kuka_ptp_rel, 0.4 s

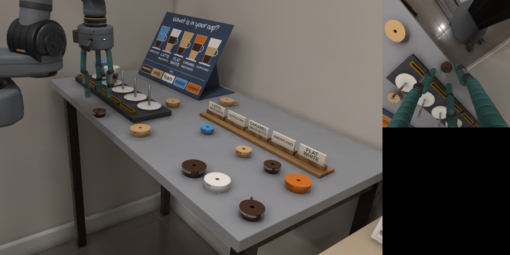R joints 17 -46 4 142 -10 40 -75, 399 59 82, 0 1 -100, -100 -7 0, 57. Torso joints 739. Base. Camera -18 -987 444, 55 74 -39, 81 -58 5

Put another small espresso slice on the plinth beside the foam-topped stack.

PTP_REL {A1 3.79, A2 -5.32, A3 3.61, A4 -0.10, A5 1.11, A6 -3.95, A7 2.50}
